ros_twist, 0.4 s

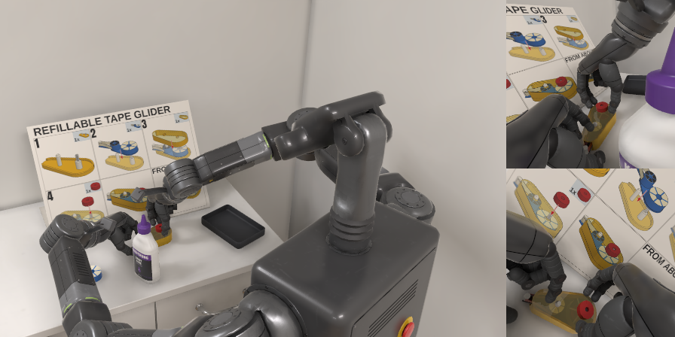R 584 -96 39, 1 1 -100, 96 -27 0, 35, tips 15 22 125, 24 72 125, 6 72 126, -10 40 65, -22 39 59. L 574 -16 29, -27 -51 -81, -59 76 -28, 19, tips 15 -23 124, 15 -70 125, 6 -44 74, -10 -40 66, -21 -39 60. Camera -331 612 894, 56 -65 -51, -73 -68 5

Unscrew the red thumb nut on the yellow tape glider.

right_twist: {linear: {x: 0.000, y: 0.001, z: 0.001}, angular: {x: -0.01, y: 0.00, z: -1.61}}
right_gripper: {position: 0.025}
right_thumb: {thumb_x: 0.000, thumb_y: 0.017, thumb_z: 0.000}
right_index: {index_x: 0.000, index_y: -0.014, index_z: 0.000}
right_middle: {middle_x: 0.000, middle_y: -0.012, middle_z: 0.000}
right_ring: {ring_x: 0.000, ring_y: 0.000, ring_z: 0.000}
right_little: {little_x: 0.000, little_y: 0.000, little_z: 0.000}
left_twist: {linear: {x: 0.001, y: 0.002, z: 0.000}, angular: {x: 0.00, y: 0.00, z: 0.00}}
left_gripper: {position: 0.018}
left_thumb: {thumb_x: 0.000, thumb_y: 0.000, thumb_z: 0.000}
left_index: {index_x: 0.000, index_y: 0.000, index_z: 0.000}
left_middle: {middle_x: 0.000, middle_y: 0.000, middle_z: 0.000}
left_ring: {ring_x: 0.000, ring_y: 0.000, ring_z: 0.000}
left_little: {little_x: 0.000, little_y: 0.000, little_z: 0.000}
